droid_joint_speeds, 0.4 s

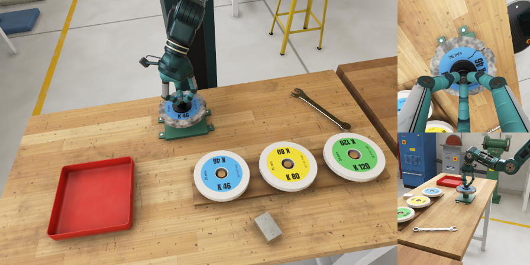R joints 22 28 80 -27 -78 -137, 525 -231 124, 0 0 -100, -41 91 0, 14, tips 0 -17 152, 13 8 153, -12 7 152. Torso joints 842. Base. Camera 1131 -343 697, -62 15 -77, 34 93 -9

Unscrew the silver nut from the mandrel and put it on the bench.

[0.15, -0.09, 0.15, 0.71, 0.26, -1.12, 0.87, 0.000, -0.024, 0.007, 0.032, 0.019, 0.014, -0.028, 0.017, 0.012, 0.000, 0.000, 0.000, 0.000]
